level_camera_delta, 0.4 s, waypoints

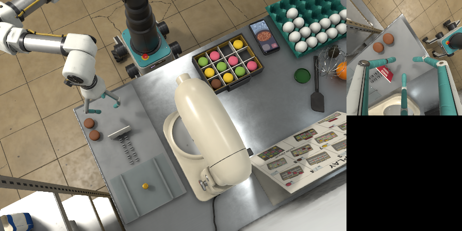R -292 1088 366, 2 100 -4, 64 2 77, 57, tips 0 -35 199, 30 18 199, -31 17 199. Base. Camera 1189, -3 96 28, 100 3 0

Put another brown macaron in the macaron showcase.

R418517467505487503499t500500500i500500500m500500500
